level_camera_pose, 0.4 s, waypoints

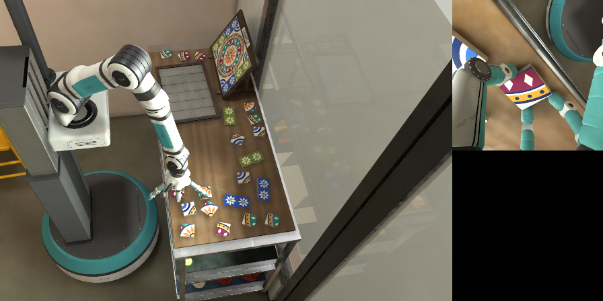R -65 1514 792, 0 100 0, -10 0 99, 57, tips 0 -35 147, 112 -37 129, 23 31 147, -21 29 147, -112 -37 129. Base. Camera 1539, 7 83 55, 100 -9 0
R484878448500600500490500599057t500500500i500500500m500500500r500500500l500500500 B500500500

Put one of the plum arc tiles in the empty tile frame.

R484872449500600500489500599040t500505499i493502506m497496499r502497499l507502506
